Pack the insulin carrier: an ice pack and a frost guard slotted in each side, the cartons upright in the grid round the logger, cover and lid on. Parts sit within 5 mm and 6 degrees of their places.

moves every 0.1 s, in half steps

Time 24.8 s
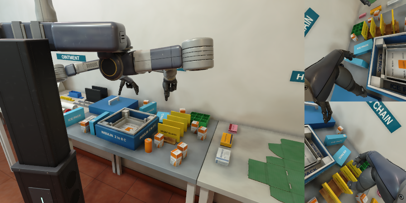C521 R521586484500600499512501599048t515515624i524579626m506579625r490540566l479539559e534517383 L459598531500600500401500485096t515512623i524394624m506394625r490460566l479461560e364556497

L496518499
hold
hold
L498498498
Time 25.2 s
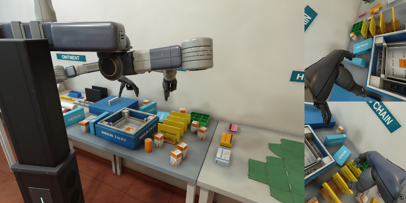C521 R520586484500600499512501599048t515515624i524579626m506579625r490540566l479539559e534517383 L459601531500600500401500485096t515512623i524394624m506394625r490460566l479461560e364558496

L498498498500502500500
hold
R494498499
R492498499
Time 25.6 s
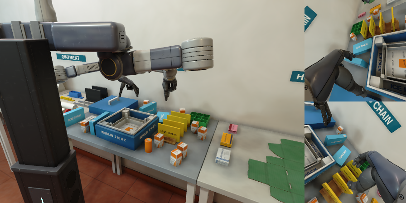C521 R520586485500600499512501599048t515515624i524579626m506579625r490540566l479539559e534517384 L459601531500600500401500486096t515512623i524394624m506394625r490460566l479461560e364558496

hold
hold
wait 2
B505499492
B513497477
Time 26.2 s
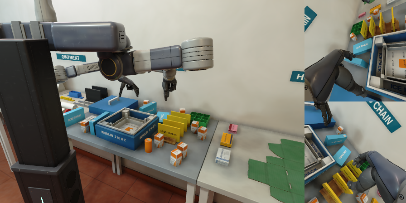C521 R520586484500600499512501599048t515515624i524579626m506579625r490540566l479539559e534517383 L460600531500600500401500486096t515512623i524394624m506394625r490460566l479461560e365558497

B523495461
B531493448
B536492438
B539491434
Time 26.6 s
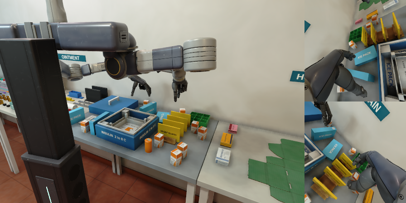C521 R536586479500600499527501596048t515515624i524579626m506579625r490540566l479539559e535517378 L484601535500600500400500501096t515512623i524394624m506394625r490460566l479461560e385558515

B538491435
B534492441
B527493452
B520495466
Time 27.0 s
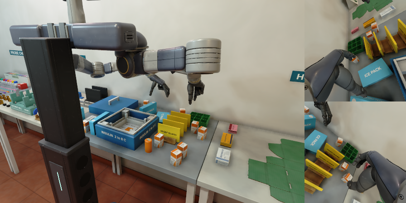C521 R555587470499600499544501590048t515515624i524579626m506579625r490540566l479539559e534517370 L513601534500600499402500519096t515512623i524394624m506394625r490460566l479461560e411558533

B510498482
hold
hold
hold
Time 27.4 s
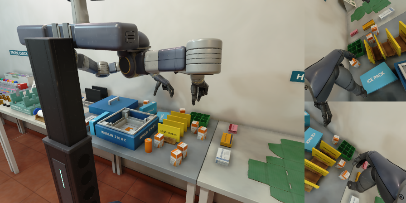C521 R557586468500600500547501588048t515515624i524579626m506579625r490540566l479539559e534517368 L517600533500600500403500522096t515512623i524394624m506394625r490460566l479461560e416558535

hold
hold
hold
hold
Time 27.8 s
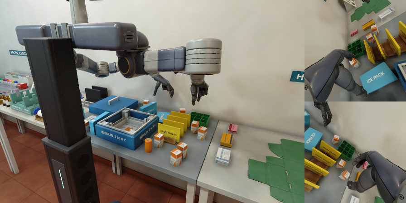C521 R558586468499600499547501588048t515515624i524579626m506579625r490540566l479539559e534517369 L518601533500600500403500522096t515512623i524394624m506394625r490460566l479461560e416558535

hold
hold
hold
hold
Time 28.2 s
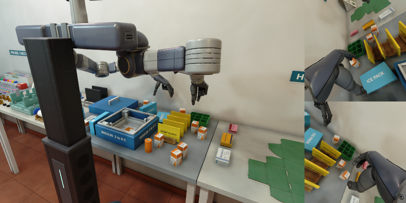C521 R557586468500600499547501588048t515515624i524579626m506579625r490540566l479539559e534517369 L517600533500600500403500522096t515512623i524394624m506394625r490460566l479461560e416558535

hold
hold
hold
hold
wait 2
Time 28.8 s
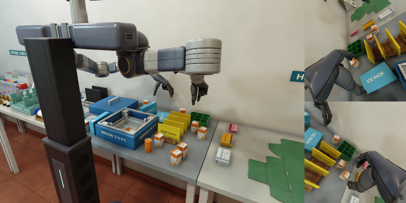C521 R557586468500600499547501588048t515515624i524579626m506579625r490540566l479539559e534517369 L518601533500600500403500522096t515512623i524394624m506394625r490460566l479461560e416558535

hold
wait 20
L498514500
L498532502
L496548501
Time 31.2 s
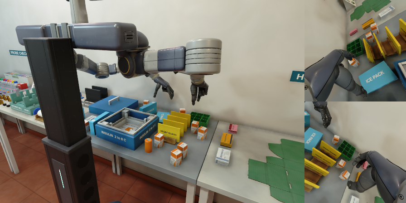C521 R557586468500600499547501588048t515515624i524579626m506579625r490540566l479539559e534517369 L518605534500600500403500522096t515512623i524394624m506394625r490460566l479461560e416559534

L496558501
L496562501
L498562502500498498500
L498562502e504520487
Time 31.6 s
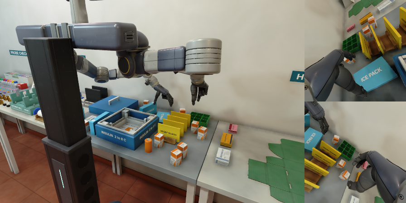C521 R557586468500600499547501588048t515515624i524579626m506579625r490540566l479539559e534517369 L518619534501600499402501522096t515512623i524394624m506394625r490460566l479461560e416566531

L495560503
L495560503
L498560502
L498552500500498500500
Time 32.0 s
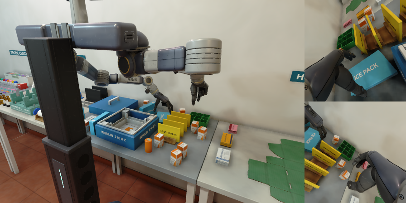C521 R557586468500600499547501588048t515515624i524579626m506579625r490540566l479539559e534517369 L517633535500600500402500521096t515512623i524394624m506394625r490460566l479461560e417570527

L496542501
L496534499
L498528500
L498526500
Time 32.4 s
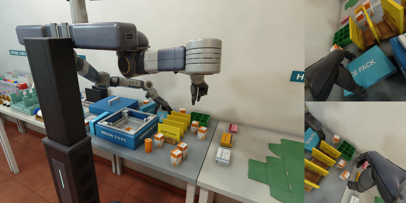C521 R557586468500600499547501588048t515515624i524579626m506579625r490540566l479539559e534517369 L518641535500600500402500521096t515512623i524394624m506394625r490460566l479461560e419573524

L496524497
L496514497
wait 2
Lt500496501i500504501m500504500
Lt500492502i500506502m500501500
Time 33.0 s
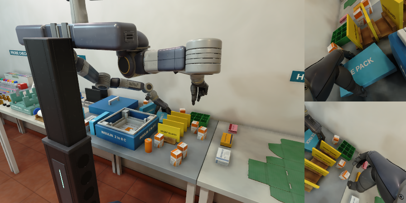C521 R557586468500600499547501588048t515515624i524579626m506579625r490540566l479539559e534517369 L517644535500600500402500521096t515511623i524395624m506395625r490460566l479461560e420574523

Lt500486503i500509502m500504500r500500498l500500498
Lt500497501i500506501m500505500r500501500l500501500
Lt501500500i500499500
Li500499500m500505500r500500501l500500501
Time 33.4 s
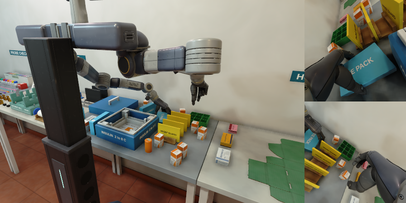C521 R557586468500600499547501588048t515515624i524579626m506579625r490540566l479539559e534517369 L517643535500600500402500521092t515507624i524399625m506401625r490461566l478462559e420574523

Lm500505500
Lm500505500
Lt500489502i500505501
Lt500471503i499513503m500511500r500500497l501499498
Lt501455499i499521503m500520498
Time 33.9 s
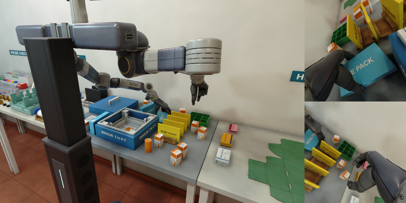C521 R557586468500600499547501588048t515515624i524579626m506579625r490540566l479539559e534517369 L517643535500600500402500521087t515504625i524400626m506403625r490460565l479460558e420574523

Lt502453498i498522503m500523498r500500497l501499497
Lt502455497i498524502r500500497
Lm499524497r500500497l500500498
Lr500500497l500500498
Li499521502r500500497l500500498
hold
Lt502455497m500523498r500499497l500499498
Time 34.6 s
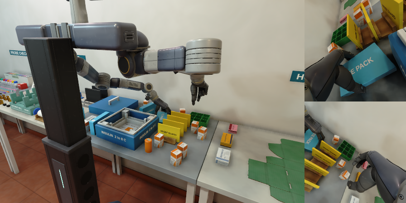C521 R557586468500600499547501588048t515515624i524579626m506579625r490540566l479539559e534517369 L517643535501600500402501521085t515503625i523402626m506404625r490460559l479460554e420574523

hold
L498498500
Lr499499499l500499498
L498496500
hold
Lr500498499
hold
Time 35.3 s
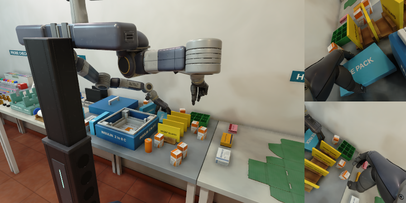C521 R557586468499600499547501588048t515515624i524579626m506579625r490540566l479539559e534517369 L517643535501600500402501521085t515503625i524402626m506404625r490458556l478458551e420574523

L496490499
L496476499
L498454500e491482519
L498434502500498498500e488476526
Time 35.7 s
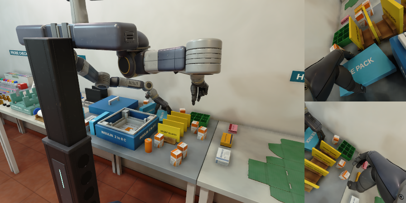C521 R557586468499600499547501588048t515515624i524579626m506579625r490540566l479539559e534517369 L517639535501600500402501521085t515503625i524402626m506403625r490457556l478458551e418572525

L495416505499494496500
L496400512498486489500
L495404515498478486500
L494422521499474482500
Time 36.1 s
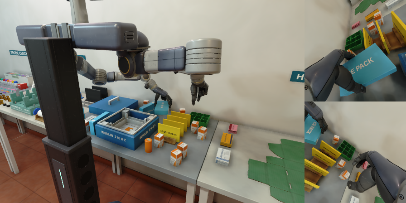C521 R557586468499600499547501588048t515515624i524579626m506579625r490540566l479539559e534517369 L517620538508600500401508511085t514503625i524402626m506403625r490457556l478458551e411569531

L496442522497472479500e462504510
L496458522500470478500e465510504
L496466522502470478500e468516497
L494470521502470478500
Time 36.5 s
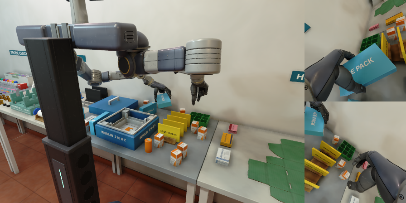C521 R557586468499600499547501588048t515515624i524579626m506579625r490540566l479539559e534517369 L518610543523597503403524489085t514503625i524402626m506404625r490457556l478458551e403571532

L494470521504470478500
L494472521506470479500t504455497m499524498
L493472519505470481500
L492472515507470481500
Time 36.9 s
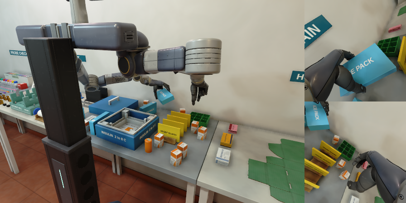C521 R557586468499600499547501588048t515515624i524579626m506579625r490540566l479539559e534517369 L518604548536592513413539469085t515503625i524402626m506404625r490457556l478458551e399579526

L488472512509470479500
L484472510509470479500
L480472509511470482500
L477472506513470484500
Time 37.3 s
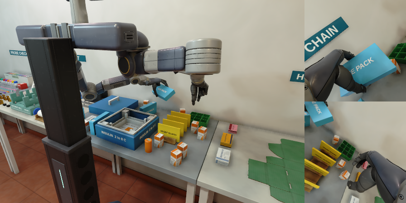C521 R557586468499600499547501588048t515515624i524579626m506579625r490540566l479539559e534517369 L515599552545585529429553454085t516503625i524402626m506404625r490457556l478458551e398590514

L473474504513470482500
L469474501515470482500
L466472498517470484500
L466470495516470486500t502455497i499520502
